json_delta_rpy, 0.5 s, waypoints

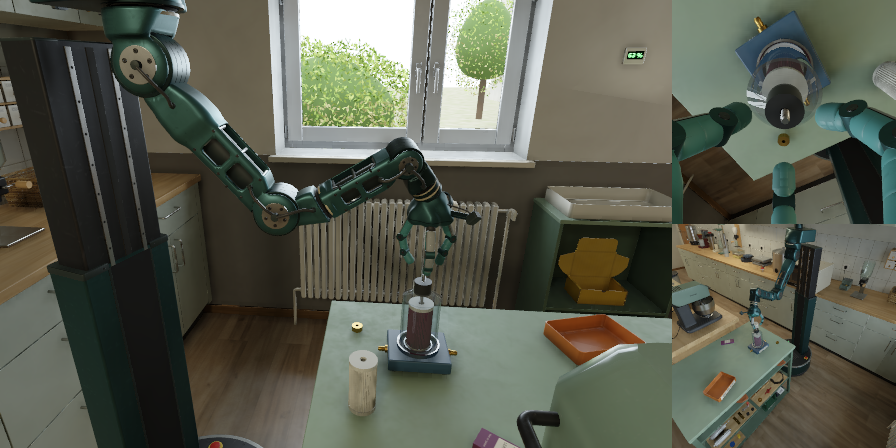R 558 211 252, 0 0 -100, -70 -71 0, 54, tips 0 -35 153, 30 17 152, -31 18 153. Base. Camera 680 -601 640, -35 87 -35, 93 38 0

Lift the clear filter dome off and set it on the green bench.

{"arm": {"position": {"x": 0.2, "y": 0.5, "z": -58.7}, "rotation": {"roll": -0.1, "pitch": 0.2, "yaw": 0.1}, "index": {"index_x": 0.1, "index_y": 0.1, "index_z": -0.1}, "middle": {"middle_x": -0.2, "middle_y": -0.5, "middle_z": 0.1}}, "base": {"forward": -0.1, "left": 0.0, "turn_left": 0.0}}
